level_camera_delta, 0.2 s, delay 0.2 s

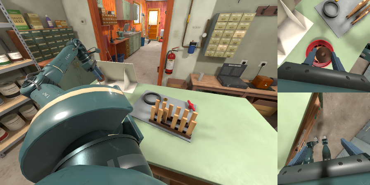R 390 310 -80, 0 100 0, 46 0 -89, 110. L -251 296 600, 43 90 7, 17 0 -99, 48. Base. Head 63 35. Camera 1389, 0 58 81, 100 0 0

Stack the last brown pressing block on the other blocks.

R500500500 L486503500500496500487 B500500500
